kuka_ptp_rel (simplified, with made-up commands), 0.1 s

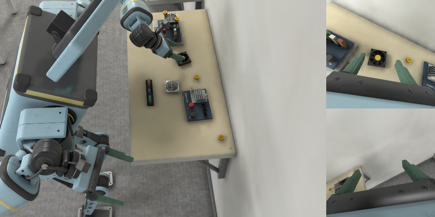R joints 115 132 -35 144 105 -65 -137, 289 -451 342, 85 -15 -51, -25 -96 -13, 110. L joints 112 56 -91 137 -143 93 96, 498 254 72, 69 19 -70, 27 -96 0, 80. Torso joints 385. Base. Camera 386 -881 1272, 2 57 -82, 100 -8 -3

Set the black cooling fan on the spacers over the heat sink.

L: PTP_REL {A1 -0.10, A2 0.12, A3 -0.05, A4 0.14, A5 -0.32, A6 0.01, A7 0.12}
